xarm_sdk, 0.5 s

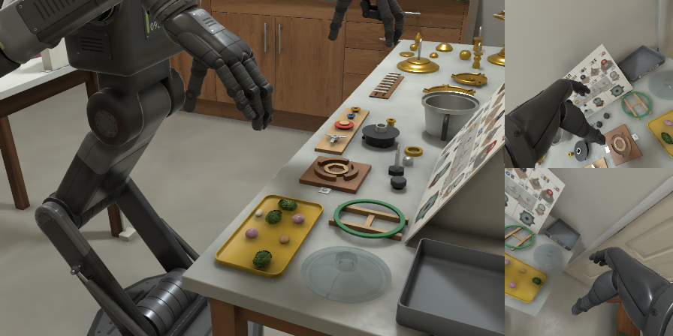R 424 -379 320, 0 0 -100, 100 0 0, 96, tips 15 -12 123, 21 106 124, 4 106 125, -13 107 122, -28 104 102. L 507 -3 342, 0 1 -100, -100 1 0, 95, tips 15 9 124, 24 -99 125, 6 -103 125, -10 -40 66, -21 -39 59. Base. Camera 766 -984 584, -40 80 -46, 90 44 -3
right.set_servo_cartesian([424.3, -379.0, 319.8, -179.9, 0.0, 90.1])
right.set_gripper_position(850)
right.move_thumb(14.9, -12.0, 123.1)
right.move_index(21.1, 105.6, 124.2)
right.move_middle(3.9, 106.3, 125.3)
right.move_ring(-12.5, 106.7, 121.6)
right.move_little(-28.2, 104.4, 102.2)
left.set_servo_cartesian([506.5, -2.9, 341.6, -179.9, 0.3, -90.7])
left.set_gripper_position(845)
left.move_thumb(15.3, 9.3, 123.9)
left.move_index(23.8, -99.2, 125.5)
left.move_middle(6.1, -103.0, 125.3)
left.move_ring(-9.9, -39.9, 66.4)
left.move_little(-21.3, -39.0, 59.4)
base.move(0.0, 0.0, 0.0)

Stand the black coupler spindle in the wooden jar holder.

right.set_servo_cartesian([424.6, -379.2, 319.6, -179.9, 0.0, 90.1])
left.set_servo_cartesian([529.1, 54.8, 253.9, -180.1, 0.0, -95.8])
left.set_gripper_position(476)
left.move_thumb(15.3, -13.9, 124.2)
left.move_index(23.8, -83.5, 125.5)
left.move_middle(6.0, -79.4, 125.3)
left.move_ring(-9.9, -40.0, 66.1)
left.move_little(-21.3, -39.5, 59.7)
base.move(0.0, -0.1, 0.0)
